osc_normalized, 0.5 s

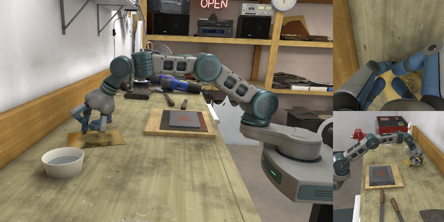R 840 29 20, 51 2 -86, -63 68 -36, 3, tips 0 -1 158, 21 0 124, 0 21 125, -21 0 124. Camera 528 844 337, 3 -96 -28, -100 -4 4

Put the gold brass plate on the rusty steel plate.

[-0.038, 0.231, 0.002, -0.002, 0.016, 0.075, 1.00, 0.000, 0.006, -0.005, 0.000, 0.000, 0.000, 0.000, 0.000, 0.000, 0.000, 0.000, 0.000]
